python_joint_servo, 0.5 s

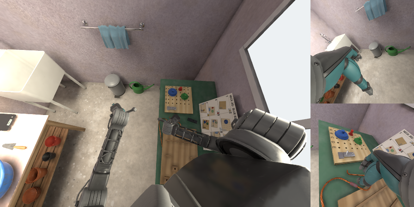R joints -27 13 -22 105 -34 -91 120, 243 -270 100, 5 -1 -100, 1 -100 1, 27, tips 15 26 124, 23 67 125, 6 68 125, -10 40 66. L joints 29 14 -57 98 1 -81 58, 508 -4 281, 0 0 -100, -100 0 0, 96, tips 15 12 123, 21 -106 124, 4 -106 125, -13 -107 122. Torso joints 654. Base. Camera 202 -37 972, 27 -24 -93, -67 -74 0
right.servo_j([-0.479, 0.222, -0.391, 1.841, -0.595, -1.587, 2.099])
right.gripper.move(0.027)
right.move_thumb(0.015, 0.026, 0.124)
right.move_index(0.023, 0.067, 0.125)
right.move_middle(0.006, 0.068, 0.125)
right.move_ring(-0.010, 0.040, 0.066)
left.servo_j([0.503, 0.247, -1.001, 1.703, 0.010, -1.419, 1.018])
left.gripper.move(0.096)
left.move_thumb(0.015, 0.012, 0.123)
left.move_index(0.021, -0.106, 0.124)
left.move_middle(0.004, -0.106, 0.125)
left.move_ring(-0.013, -0.107, 0.122)
torso.move(0.654)
base.move(0.000, 0.000, 0.000)

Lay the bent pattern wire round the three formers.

right.servo_j([-0.378, 0.230, -0.480, 1.634, -0.532, -1.559, 2.203])
right.move_thumb(0.015, 0.025, 0.124)
right.move_index(0.023, 0.068, 0.125)
left.servo_j([0.503, 0.248, -1.000, 1.705, 0.012, -1.420, 1.018])
